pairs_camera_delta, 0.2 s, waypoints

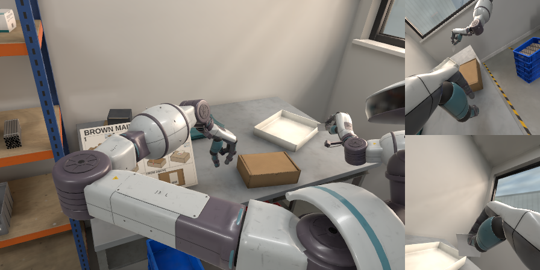R 583 -49 1324, -9 2 100, 29 -96 4, 0, tips 22 50 152, 26 66 155, 9 56 79. L 75 101 1094, -4 87 50, -88 20 -43, 9, tips 21 -37 154, 23 -79 155, 9 -54 93. Base. Camera 800, 6 -86 -51

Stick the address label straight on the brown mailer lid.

R: position x=-50 y=+12 z=-25 rotation rx=+0.4 ry=-7.1 rz=-3.6 thumb thumb_x=+2 thumb_y=+9 thumb_z=-3 index index_x=+1 index_y=-9 index_z=-3 middle middle_x=+0 middle_y=+0 middle_z=+0 | L: position x=+9 y=-26 z=+47 rotation rx=+0.1 ry=+5.2 rz=+3.1 grip=+1 thumb thumb_x=+0 thumb_y=-1 thumb_z=+0 index index_x=+0 index_y=+0 index_z=+0 middle middle_x=+0 middle_y=+0 middle_z=+0 | base forward=+0 left=+0 turn_left=+0.0
